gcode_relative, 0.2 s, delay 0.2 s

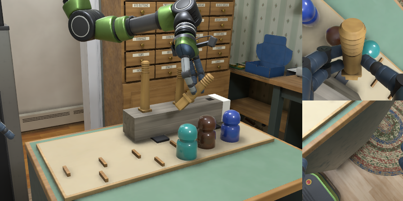R 515 -7 83, 39 43 -81, 80 -60 7, 126, tips 0 -75 146, 12 74 147, -12 74 147. L 617 505 182, 39 3 -92, 56 -81 20, 19, tips 0 18 144, 12 -18 146, -12 -18 146. Base. Camera 1310 -27 433, -83 47 -32, 49 87 2

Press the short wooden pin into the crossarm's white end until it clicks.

T1 G91 G1 X0.0 Y0.3 Z0.0
T2 G91 G1 X-32.1 Y43.6 Z1.6 A8.2 B-8.2 C-8.7 S4.4
